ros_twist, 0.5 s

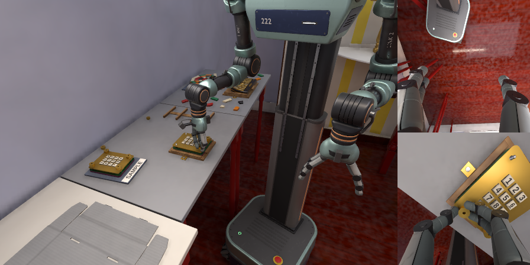R 302 -232 49, 1 0 -100, -42 -91 0, 12, tips 0 -18 146, 12 9 144, -12 15 146. L 263 250 115, 0 0 -100, -21 98 0, 126, tips 0 75 145, 12 -74 147, -12 -74 147. Base. Camera 875 346 621, -60 -61 -53, -69 72 -6

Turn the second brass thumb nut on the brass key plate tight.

right_twist: {linear: {x: -0.001, y: 0.000, z: 0.013}, angular: {x: 0.00, y: 0.00, z: 0.00}}
right_gripper: {position: 0.036}
right_thumb: {thumb_x: 0.000, thumb_y: -0.017, thumb_z: 0.000}
right_index: {index_x: 0.000, index_y: 0.036, index_z: 0.005}
right_middle: {middle_x: 0.000, middle_y: 0.019, middle_z: 0.001}
left_twist: {linear: {x: -0.001, y: 0.000, z: 0.000}, angular: {x: 0.00, y: 0.00, z: 0.00}}
left_gripper: {position: 0.126}
left_thumb: {thumb_x: 0.000, thumb_y: 0.000, thumb_z: 0.000}
left_index: {index_x: 0.000, index_y: 0.000, index_z: 0.000}
left_middle: {middle_x: 0.000, middle_y: 0.000, middle_z: 0.000}
cmd_vel: {linear: {x: 0.000, y: 0.000}, angular: {z: 0.000}}
